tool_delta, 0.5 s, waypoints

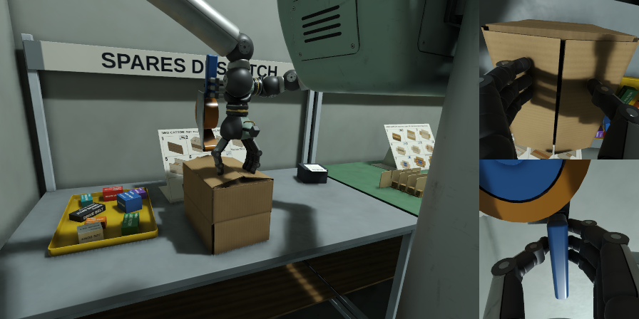R -92 -14 872, -88 4 -47, 47 17 -87, 16, tips 0 -18 144, 23 16 146, 0 15 147, -23 15 147. L -4 208 702, 0 100 0, -89 0 -46, 71, tips 0 45 145, 23 -43 146, 0 -43 147, -23 -43 146. Base. Camera 1247, 1 25 97, 100 -3 0

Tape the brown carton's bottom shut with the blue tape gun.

R510503504500501499485t500529485i500483493m500483493r500485494 L500501510500500500479t500487499i500510500m500510500r500509500 B500500500
